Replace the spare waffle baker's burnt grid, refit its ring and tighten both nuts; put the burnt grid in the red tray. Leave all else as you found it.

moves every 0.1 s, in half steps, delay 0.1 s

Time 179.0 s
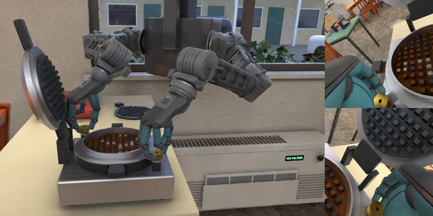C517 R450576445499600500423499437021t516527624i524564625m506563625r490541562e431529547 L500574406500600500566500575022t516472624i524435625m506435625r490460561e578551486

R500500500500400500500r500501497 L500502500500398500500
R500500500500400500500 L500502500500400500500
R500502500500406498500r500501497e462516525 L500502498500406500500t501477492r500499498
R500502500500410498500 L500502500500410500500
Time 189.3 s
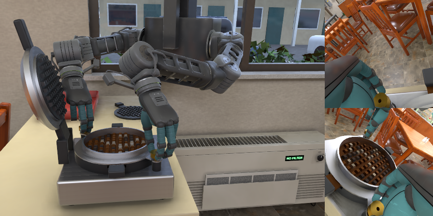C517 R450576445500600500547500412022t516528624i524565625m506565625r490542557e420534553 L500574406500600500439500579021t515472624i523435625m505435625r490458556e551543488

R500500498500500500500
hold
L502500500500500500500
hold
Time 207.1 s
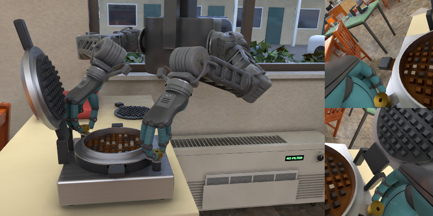C517 R450575445500600501442500418022t516527624i525564625m506564625r490540560e427529549 L500574406500600501544499590021t515471624i525434625m507435625r490460560e576551486

R500500498500400500500m499491497r500501497 L500500498500400500500r500499497
R500500498500406498500 L500502498498406500500
R500500498498410498500e479510514 L500502498498410498500
R500500498498414500500t500522493m500491496r500501498 L500502498500412498500i498510497r499499499
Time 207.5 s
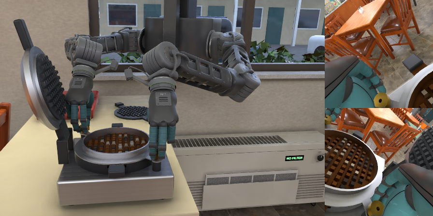C517 R450576445500600501508501400021t516528624i525564625m505564625r490541557e418532554 L500574406500600500476500597021t515472624i525435625m507435624r490459557e564549486

R500500498498416500500e514508491 L500502498502414498500e408452512
R500500498500436500500 L502502498500438498500
R500500498498470500500 L502502498500470498500
R502500498500492500500 L502502498500492500500
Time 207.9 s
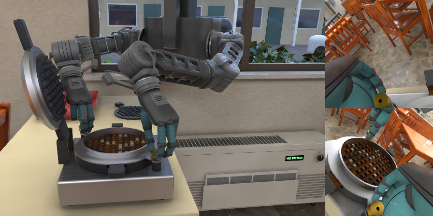C517 R450576445500600500549500413021t517528624i525564625m506564625r490542556e421533553 L500574406500600500437500578021t514472624i525435625m507435625r489458556e550542488

L502502498
R502500498500500500500
hold
Rt499521493i498491497m500492497r500501500 Lt504478493i498509497m499509497r500499499
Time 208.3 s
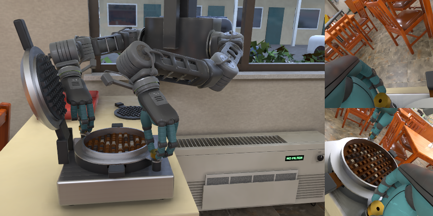C517 R450576445500600500550500413021t517528624i525564625m506564625r490542556e421533553 L500574406500600500437500578021t514472624i525435625m507435625r489458556e550542488

R500500498500502500500t499510498i499496499m500496499 Lt502489498i499504499m500504499
R500500498500504500500t500499500i500501500m500501500r500499500 L502502498500504500500t500501500i500499500m500499500r500501500
R500500498500524500500t500498500i500502500m500502500r500499500 L502502498500524500500t500502500i500498500m500498500r500501501
R500500498500554500500t500497500i500503500m500503500 L502502498500554500500t499503500i500497500m500496500
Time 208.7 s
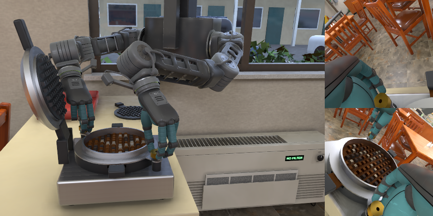C517 R450575445500600500547500412024t516526624i525565625m505565625r490542556e421533553 L500574406500600500439500579024t515474625i525434625m507435625r489458556e550542488

R502500500500576500500 L502500498502576500500i500497500
R502500500500584500500 L502498500502586500500i500499500m500499500
R500500500500588500500i500501500m500501500r500499502 L500498500500590500500t500500499e581520494
R500500500500594500500t499500500i500501500m500502500r500499505 L498498500500596500500r500500502
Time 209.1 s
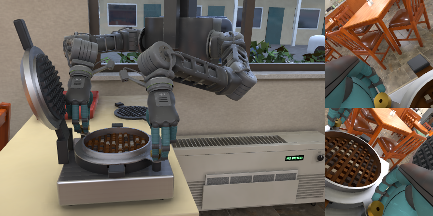C517 R450576445500600500495500400028t516524624i525568625m505567625r490542556e418530554 L501574406500600501489499599029t514476625i525432625m506432625r489458557e565549486

R500500500500600500500i499501500m501502500r500499508 L500498500500600502500i500499500m500499500r500501505
R500498498500602500500i499501500 L500498500502602502500i499499500r500501505
R500500498500600500500r500500505 L500496500502600502500r500501506
R500500500500588500500e596490458 L498496500500588502500
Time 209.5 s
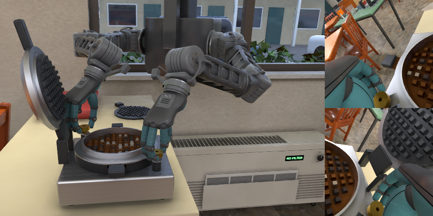C517 R449575445500600500424500435030t515523624i524569625m506569625r490540564e433527546 L501574406501600501564499576030t514476624i524431625m506431625r489459562e577550485

R502500502500574500500t500501500 L498496500500574502500r501501503
R500500502500566500500 L498498502500566502500e477472493
R500502500500552500500 L498500502500552502500
R502500500500526500500 Lr500500501
